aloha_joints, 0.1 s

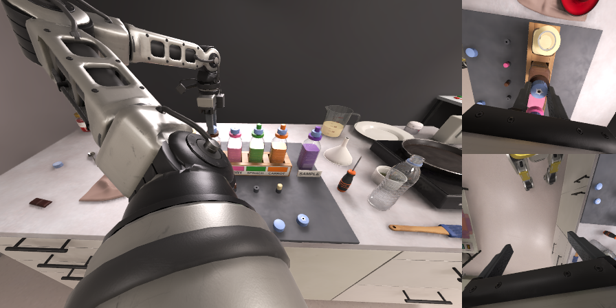R joints 137 26 -96 97 -47 100 -108, 340 -71 380, 0 0 -100, 0 100 0, 110. L joints 51 136 -67 105 -65 77 128, 143 591 199, 0 0 -100, 41 91 0, 32. Torso joints 474. Base. Head 74 37. Camera 64 84 462, 22 77 -60, 96 -28 0
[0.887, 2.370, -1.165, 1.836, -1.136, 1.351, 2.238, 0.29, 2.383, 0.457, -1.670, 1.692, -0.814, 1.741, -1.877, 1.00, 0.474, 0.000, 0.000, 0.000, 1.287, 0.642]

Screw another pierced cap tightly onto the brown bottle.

[0.887, 2.370, -1.165, 1.836, -1.136, 1.350, 2.237, 0.22, 2.382, 0.457, -1.670, 1.692, -0.814, 1.741, -1.877, 1.00, 0.474, 0.000, 0.000, 0.000, 1.285, 0.642]
